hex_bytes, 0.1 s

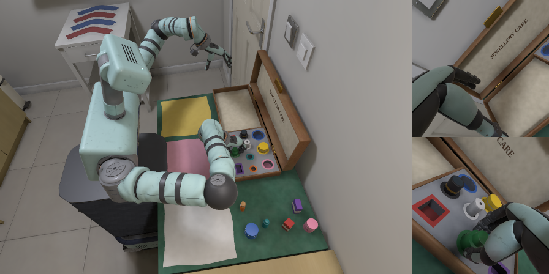R 68 836 549, 3 100 1, 99 -3 13, 25, tips 13 19 104, 18 57 106, 3 57 105. L 10 621 839, 0 100 0, -99 0 -13, 81, tips 13 10 103, 18 -89 104, 3 -90 105. Base. Camera 883, -5 80 60, 100 7 0

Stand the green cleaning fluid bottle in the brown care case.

800800800800800800A9A8008008007FE80E800800800800800800800800800800000800800800800800800800800800800800800
